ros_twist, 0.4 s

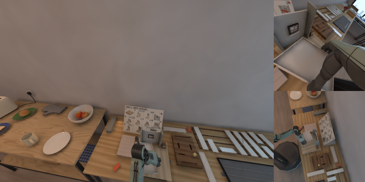R 324 -250 147, 19 18 -97, -40 -89 -24, 115, tips 20 -28 140, 27 137 143, 5 137 143, -16 136 141. Base. Head -30 33. Camera 107 -44 957, 73 -41 -55, -50 -87 0

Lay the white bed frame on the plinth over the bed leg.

twist: {linear: {x: -0.007, y: -0.090, z: -0.089}, angular: {x: 0.03, y: 0.05, z: -0.47}}
gripper: {position: 0.115}
thumb: {thumb_x: 0.000, thumb_y: 0.000, thumb_z: 0.000}
index: {index_x: 0.000, index_y: 0.000, index_z: 0.000}
middle: {middle_x: 0.000, middle_y: 0.000, middle_z: 0.000}
ring: {ring_x: 0.000, ring_y: 0.000, ring_z: 0.000}
cmd_vel: {linear: {x: 0.000, y: 0.000}, angular: {z: 0.000}}
head: {pan: 0.00, tilt: 0.00}
